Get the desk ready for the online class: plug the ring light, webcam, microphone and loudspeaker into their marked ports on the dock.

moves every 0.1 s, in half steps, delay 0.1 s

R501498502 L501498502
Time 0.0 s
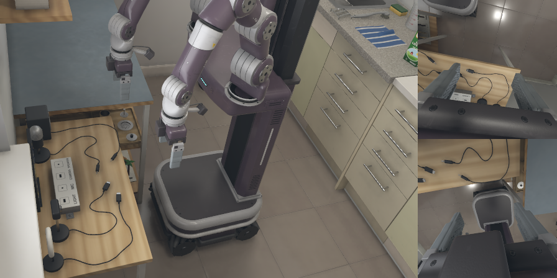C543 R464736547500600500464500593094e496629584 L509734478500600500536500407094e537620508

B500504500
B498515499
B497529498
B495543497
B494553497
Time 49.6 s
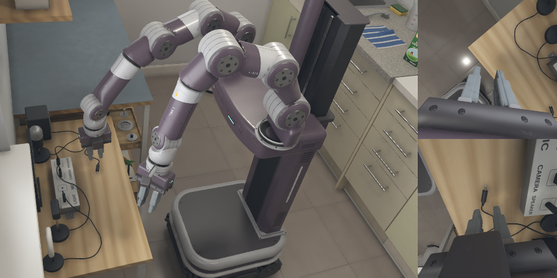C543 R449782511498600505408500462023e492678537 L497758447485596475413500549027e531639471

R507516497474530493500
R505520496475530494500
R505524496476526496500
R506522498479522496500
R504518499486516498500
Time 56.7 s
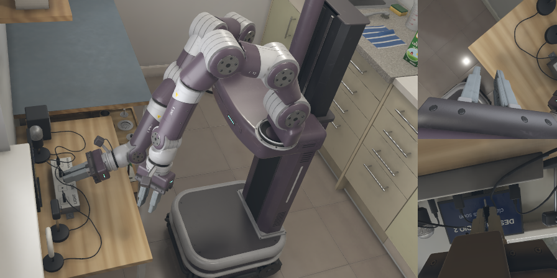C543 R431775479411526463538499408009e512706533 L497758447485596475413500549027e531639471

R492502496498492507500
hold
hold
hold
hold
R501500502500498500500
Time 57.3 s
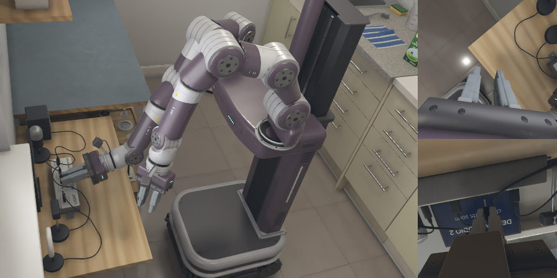C543 R429776478412522458543500410009e511711535 L497758447485596474413500549027e531639471

R501504502
R501508502
R503510500
R503510500
R501508502
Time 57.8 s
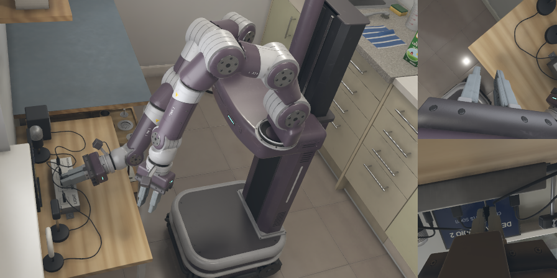C543 R429778478412522457544500410009e511712535 L497758447485596474413500549027e531639471

R501508502
R501510502
R503514503502498499500
R505516503502498496500
R505518503503500495500
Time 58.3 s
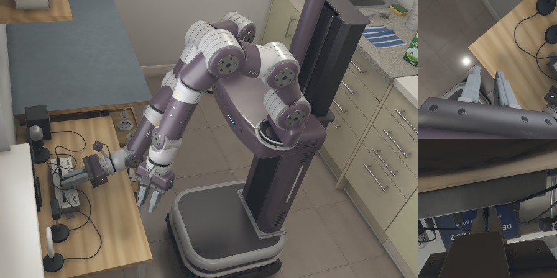C543 R429780478412521457544500410009e511715536 L497758447485596474413500549027e531639471

R505522503
R507522505502500493500
R507528505504500492500e493500495
R507532505505500491500e491498492
R509536505507498489500e493502495
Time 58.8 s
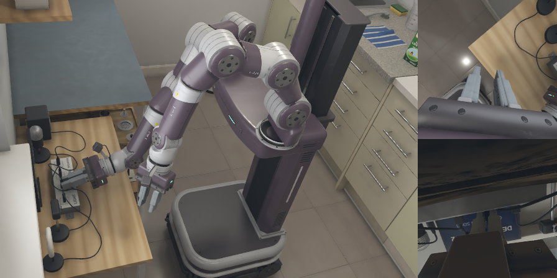C543 R429781478412522458543500410009e511716535 L497758447485596474413500549027e531639471

R509540505506498488500
R509542505
R511544507507498487500
R499500498500500500500
R499500498500500500500
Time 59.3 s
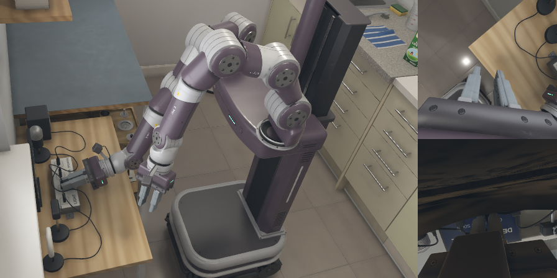C543 R429783478412523457544500410009e510717534 L497758447485595474413500549027e531639471

R499500498
hold
hold
hold
R499502498
hold
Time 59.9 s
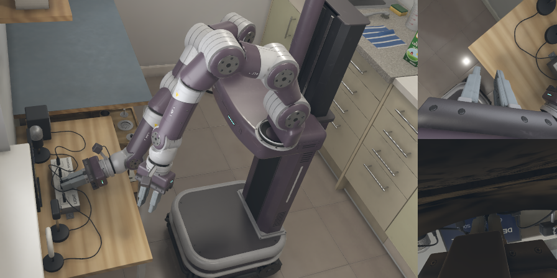C543 R429783478412522458543500410009e510716534 L497758447485596474413500549027e531639471

hold
hold
R500500500
hold
hold
hold
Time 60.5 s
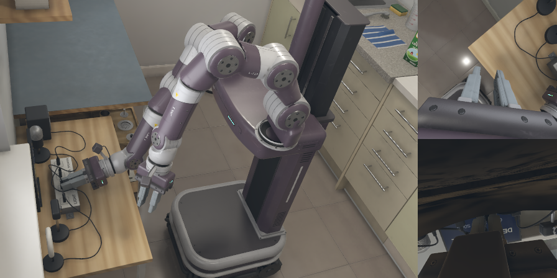C543 R429783478412522458543500410009e510716534 L497758447485596474413500549027e531639471

R501498502
hold
hold
hold
hold
hold
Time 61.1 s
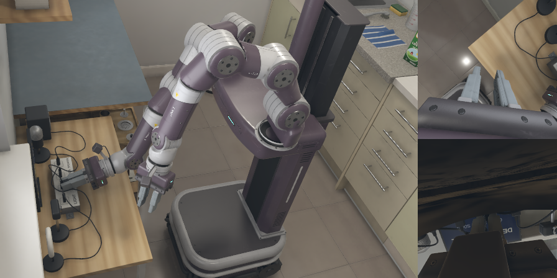C543 R429783478412522457544500410009e510716534 L497758447485596474413500549027e532639471

hold
hold
R501498502500500500513
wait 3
R504498502
R509498505502500499500
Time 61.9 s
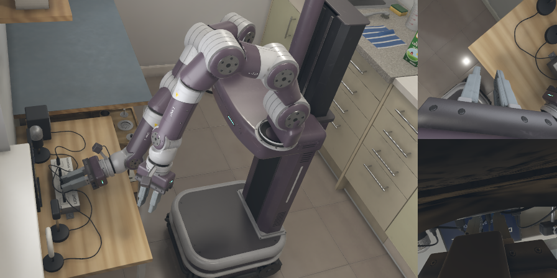C543 R429782478412522457543499410022e510716534 L497758447485596474413500549027e532639471

R520494509502500496500
R538482518505500491500
R554464526507500487500
R561450531509500480500
R561444531511500476500e543402532 Le500502500
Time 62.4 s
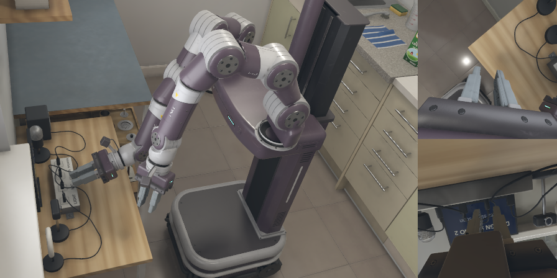C543 R438778482414531458544500410022e512705534 L497758447485596475413500549027e532639471

R551444526511502476500
R542448520510502477500
R527460514508500481500e507426505 Le501500502
R515474509506500488500e500450500 Le503502503
R507488505e499476498 Le504502502
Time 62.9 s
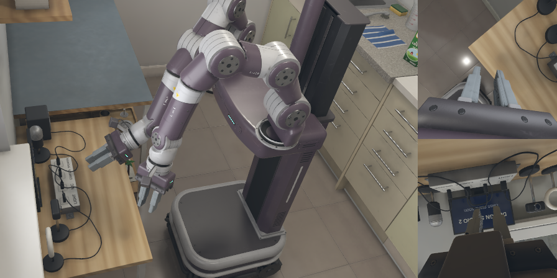C543 R449766488422550462544499410022e520681540 L497758447485596475413500549027e532639471

R504494502
hold
hold
hold
hold
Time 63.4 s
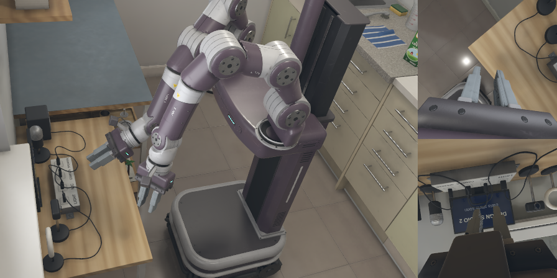C543 R450765488423551463543499410022e520678539 L497758447485596474413500549027e532640472

hold
hold
hold
hold
hold
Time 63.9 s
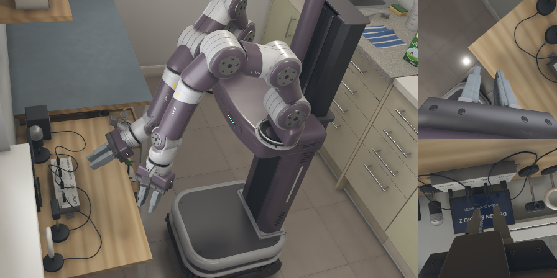C543 R450765488423551463543499410022e520678539 L497758447485596474413500549027e532640472

done
